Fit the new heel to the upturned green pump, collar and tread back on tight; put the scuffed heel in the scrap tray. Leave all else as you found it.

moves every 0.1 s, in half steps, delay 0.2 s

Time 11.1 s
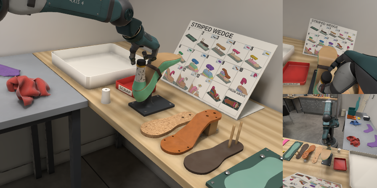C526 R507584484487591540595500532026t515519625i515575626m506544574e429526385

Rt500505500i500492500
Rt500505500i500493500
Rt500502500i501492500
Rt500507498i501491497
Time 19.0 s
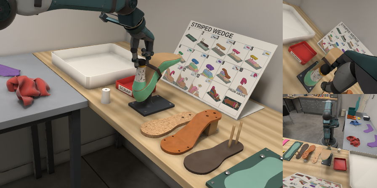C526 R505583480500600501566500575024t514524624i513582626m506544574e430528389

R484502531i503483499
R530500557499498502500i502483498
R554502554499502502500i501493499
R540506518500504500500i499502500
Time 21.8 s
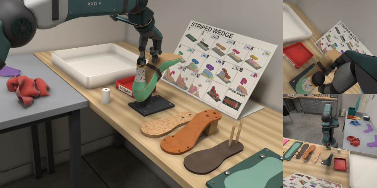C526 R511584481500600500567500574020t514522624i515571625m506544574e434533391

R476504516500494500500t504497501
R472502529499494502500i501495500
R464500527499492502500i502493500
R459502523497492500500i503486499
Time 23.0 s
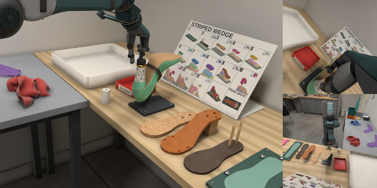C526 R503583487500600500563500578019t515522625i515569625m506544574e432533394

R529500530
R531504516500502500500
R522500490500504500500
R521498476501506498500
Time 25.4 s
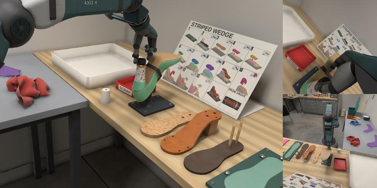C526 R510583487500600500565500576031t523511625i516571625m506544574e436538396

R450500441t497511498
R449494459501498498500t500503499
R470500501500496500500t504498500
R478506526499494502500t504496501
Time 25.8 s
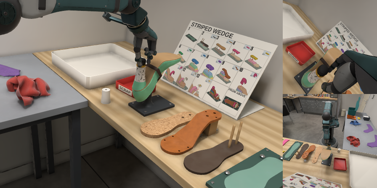C526 R506582477501600501567499574018t511526623i514574625m506544574e430528387

R468502528499494502500i502494500
R463500521499494502500i503489500
R472502521499494502500i503483499
R513500540i501484498
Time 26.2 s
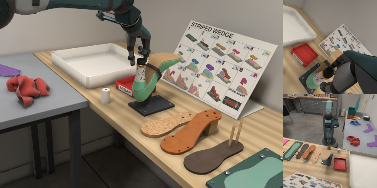C526 R501583483500600501564499577025t515522624i515581626m506544574e429528389

R550500562i500491498
R550506540500502500500i499501500
R530502499500504500500i499505501
R522496477501504498500
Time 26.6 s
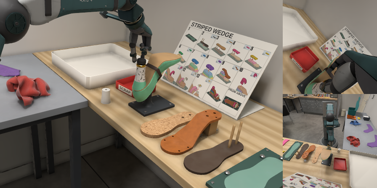C526 R507583491500600500563501577020t518520625i516566624m506544574e435539398

R530500478500504500500t493502499
R532500478500504500500
R532500478500506500500t483504499i500501500
R509498471503508503500t477506500
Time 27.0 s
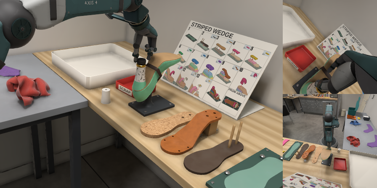C526 R509583488500600500565500576024t531519624i515571625m506544574e436539397

R483500467506512505500t472511499
R473498482509514508500t475515498
R471500509511516509500t496505499
R483500514508510506500t505499501
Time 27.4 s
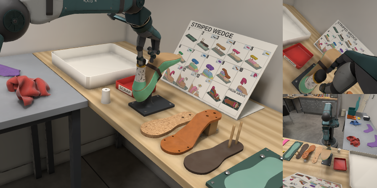C526 R509583482496600505572500569019t508524623i515571625m506544574e434532391

R492500506t508497501
hold
hold
Rt501505500i500495500
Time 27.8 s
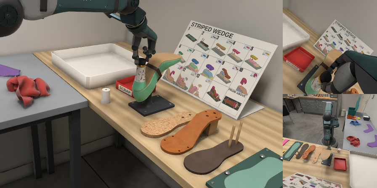C526 R507583484494599508575499566020t513523624i515571625m506544574e432532391

Rt501505500
R501500498i500495500
R503500497t500499500
Rt500505499i500494498m500500499
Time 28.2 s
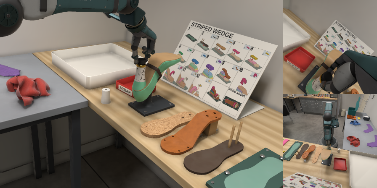C526 R506583485494599508575499566015t515526624i515568626m506544574e432532391

Rt500511498i501488497m500500497
Rt501516496i502484495
Rm500500497
Rt500515496i502484496m500500497
Rm500500497
Rm500500497
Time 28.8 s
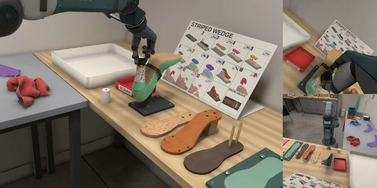C526 R506583484494599508575499566013t516527624i516566625m506544571e432532391

R500498500t500517495i502482494m500500497
R500496500495490496500m500500497
R499496502489482491500i503482494m500500497
R499494502489480491500t500518495m500500497
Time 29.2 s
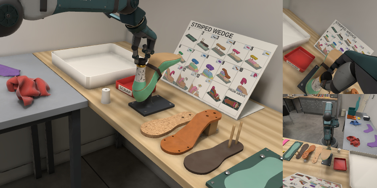C526 R506583484494600508575499566013t516527624i515566625m506544567e432532391

R499492502491482492500
R500490500m500501498
R498488499500496497500
R498484499501500498500
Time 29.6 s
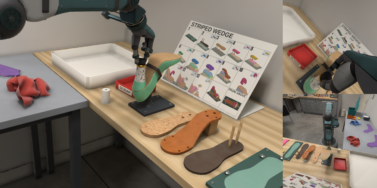C526 R506583485499600500565501576013t517527624i516566625m506544563e433533393

R500486500t500515496i502486496
R500478500502502501500t500509498i501491498
R499472489t500507498i501493498
R497482463502506501500
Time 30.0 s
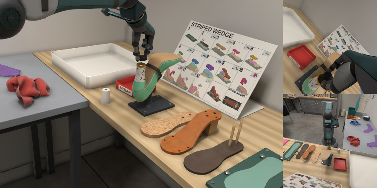C526 R507579484500600500565500576013t515527624i516566625m506545563e433533393

R494502439500510503500t500508498
R490532426502512504500
R490558428503512503500t501509498i501491498
R489580446503512503500t501511498i501490498
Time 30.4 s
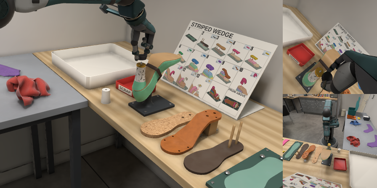C526 R505579474498600502570500571014t514527624i516566625m506545563e428525384

R489590461502510504500t501512497i501489497
R488596474502508504500i501488497
R489600485503508503500
R489598491503506503500t501512497
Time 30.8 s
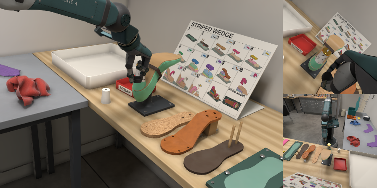C526 R502597465496600505575500566013t514527624i516566625m506545563e426521380

R490592497503504503500
R491582498503504503500t501508498i501492498
R493574499
R496562499502502501500
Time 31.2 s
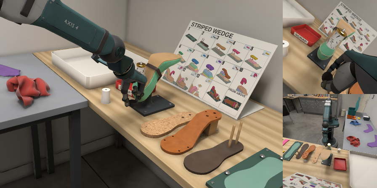C526 R500615464495600507577500563013t514527624i515566625m506545563e428523382

R497550500502502501500
R498538499
R500526500
R500514500
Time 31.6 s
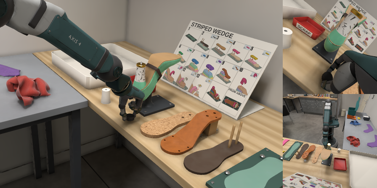C526 R499627464493599508579500562014t514527624i515566625m506545563e431527385

hold
Rt502510498i501490498
Rt502512497i501488497
Rt501510498i501490498
Rt500503499i500497499
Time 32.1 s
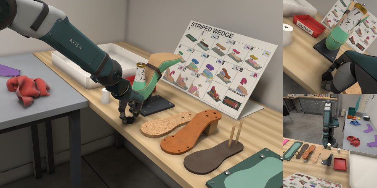C526 R500629464494599508579500562014t514527624i515566625m506545563e432528386

R501504498t500499500i500501500
R501502498t500496500i500504500
Rt500495500i500506500
R500500500t500485500i500516500m500499505
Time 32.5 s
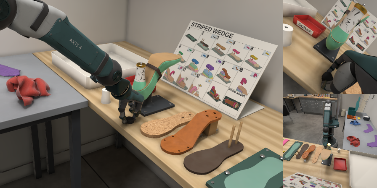C526 R500629464494599508579500562015t514526624i515567625m506545563e432528386

R500496500t501483500i501518500m500499506
R501484498502502501500t501485500i500516500m500500506
R501468498503508503500t501496500i500504500m500500506
R504448501510516506500t500502500i499497500m500500505
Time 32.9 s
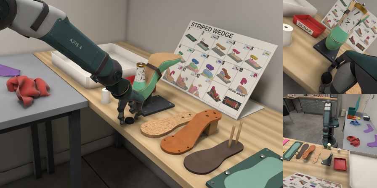C526 R500629464494599508579500562033t514514624i515580625m506544566e432528386

R508434507516524509500i500495500m500499504
R511432509519528511500i500497500
R511438512519528511500m500500501
R509444511521528510500m500500501
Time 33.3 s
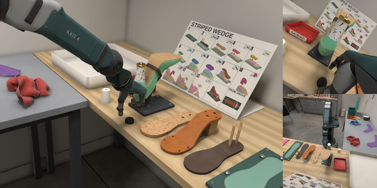C526 R500619464491598516585499553038t515511624i515583625m506544573e429525383

R509444511523526510500
R509444511525526508500
R509444511525526508500
R509444511526524507500
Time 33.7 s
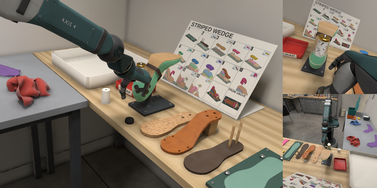C526 R502606467488594533594500535036t515512624i515582625m506543574e426522380

R508440512527522505500
R510436513530522505500
R511430515529520504500
R510436516524514502500
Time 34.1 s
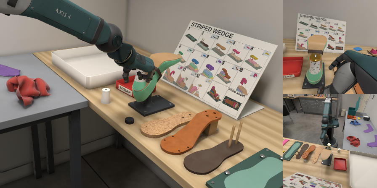C526 R504594471491585552598500518036t515512624i515582625m506543574e423519377

R510446516520510501500
R506476518514506502500
R503502518510502501500
R501512511
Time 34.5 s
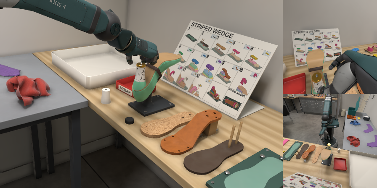C526 R507580474496574567600500506036t515512624i515582625m506543574e421518375

hold
hold
R500500500500500500500
R500502503t500505500i500495500
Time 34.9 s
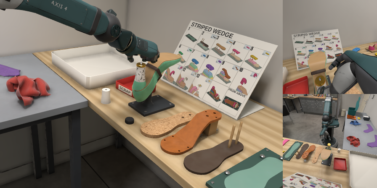C526 R507581477497571571600500505036t515512624i515582625m506543574e422518376

R501510511500498500500
R500520521i500495500
R499526526500498500500t500504500i500495500
R499522523500498500500i500495500
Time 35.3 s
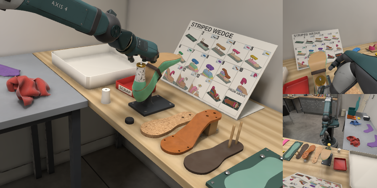C526 R507581478496571571600500505031t515515624i515579625m506543574e422519376

R498516517500498500500t500504500i500495500
R498512511t500504500i500495500
R498508506t500504500i500495500
Rt500504500i500495500
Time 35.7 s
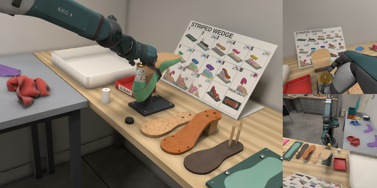C526 R507586483495571570600500507025t515518624i515573625m506543574e425521380

Rt500504500i500495500
Rt500504500i500495500
Rt500501500i500498500
Rt500504499i500494498m500500499
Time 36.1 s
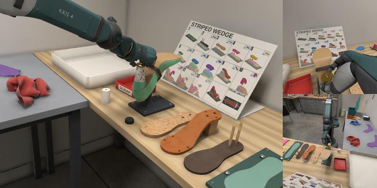C526 R507587483495571571600500507018t515523624i515568626m506543574e425522381

Rt500509498i501490497m500500497
Rt501511498i502488497
Rm500500497
Rt501511498i502488497m500500497
R500498500i501488497m500500497
R500486500m500500497
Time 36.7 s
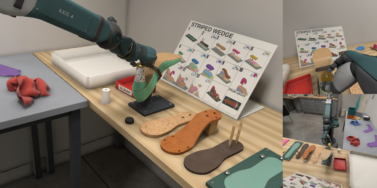C526 R507587483495571570600500507016t515524624i516567625m506544571e425522381

R500474500
R500466500m500500497
R498464496
R491470477m500500497
